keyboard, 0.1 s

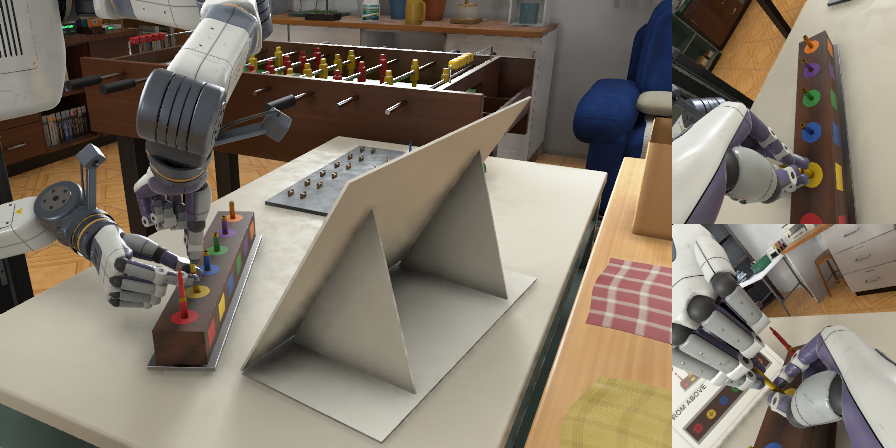R -185 375 706, 96 27 -4, -4 0 -100, 0, tips 16 37 125, 17 55 125, 7 45 63, -11 43 56, -22 42 51. L -178 338 707, -1 100 0, 41 0 -91, 0, tips 17 -39 124, 16 -53 125, 7 -45 63, -10 -43 56, -22 -42 51. Base. Camera 448, 0 40 92, 100 0 0

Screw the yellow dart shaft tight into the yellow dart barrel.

L> index -1 -1 1
